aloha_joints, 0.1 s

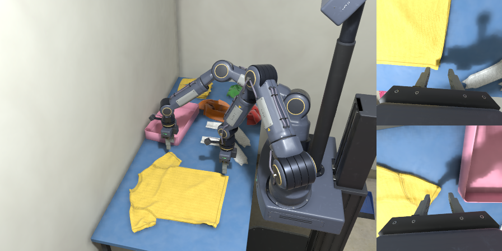R joints 5 73 8 55 -34 56 18, 630 -182 68, -1 0 -100, 0 -100 0, 46. L joints -63 72 -25 104 27 24 25, 328 -83 67, 0 0 -100, 1 -100 0, 45. Torso joints 591. Base. Camera 163 1032 1159, 23 -76 -60, -96 -27 -3
[-1.092, 1.262, -0.431, 1.823, 0.479, 0.415, 0.431, 0.41, 0.086, 1.272, 0.142, 0.963, -0.590, 0.985, 0.309, 0.42, 0.591, 0.000, 0.000, 0.000]

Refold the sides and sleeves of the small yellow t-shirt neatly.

[-1.065, 1.309, -0.407, 1.807, 0.486, 0.373, 0.422, 0.41, 0.093, 1.313, 0.134, 0.940, -0.593, 0.961, 0.306, 0.42, 0.591, 0.000, 0.000, 0.000]
